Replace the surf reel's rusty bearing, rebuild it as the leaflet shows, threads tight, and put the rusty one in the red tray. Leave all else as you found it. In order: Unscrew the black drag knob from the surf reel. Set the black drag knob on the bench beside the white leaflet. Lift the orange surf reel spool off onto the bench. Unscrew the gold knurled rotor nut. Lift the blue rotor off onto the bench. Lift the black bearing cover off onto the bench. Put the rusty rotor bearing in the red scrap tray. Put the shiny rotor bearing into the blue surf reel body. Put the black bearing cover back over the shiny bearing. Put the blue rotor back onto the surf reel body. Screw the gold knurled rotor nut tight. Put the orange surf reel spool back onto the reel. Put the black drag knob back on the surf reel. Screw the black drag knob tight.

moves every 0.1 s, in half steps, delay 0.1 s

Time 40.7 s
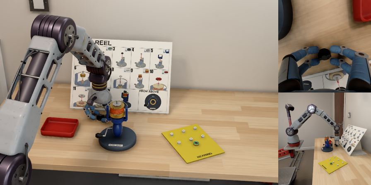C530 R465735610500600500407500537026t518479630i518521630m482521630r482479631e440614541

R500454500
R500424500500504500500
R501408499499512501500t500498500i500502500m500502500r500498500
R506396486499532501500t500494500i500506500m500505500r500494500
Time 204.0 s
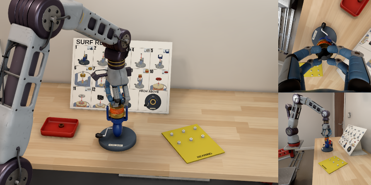C530 R484693572500600500471500596013t519485630i518514631m482513631r482485631e438587503

R499502499499620501500
R499502499500620500500
R499500499500620500500
R499502499500620503500
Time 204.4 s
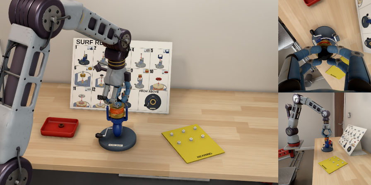C530 R485693572501600500556500583013t519485630i518514631m482513631r482485631e438587503

R497502500500622503500t500504499r500511494
R497502500499622501500
R497502500500620500500
R499502501500620500500
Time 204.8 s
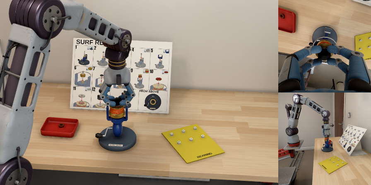C530 R485693572500600500600500497013t519486631i518514631m482513631r482485631e438587503

R499502501499620501500
R499502501499622501500
R499502501500622500500
R499502501500620500500
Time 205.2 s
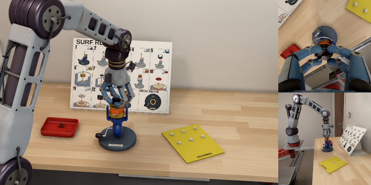C530 R484693572500600500560500420013t519486631i518514631m482513631r482485631e438587503

R499502501499620501500
R499502501499620501500
R500502503499614501500t500503498i500493496m500493497r500508495
R500502503499574501500t500501500i500497499m500498499r500503499
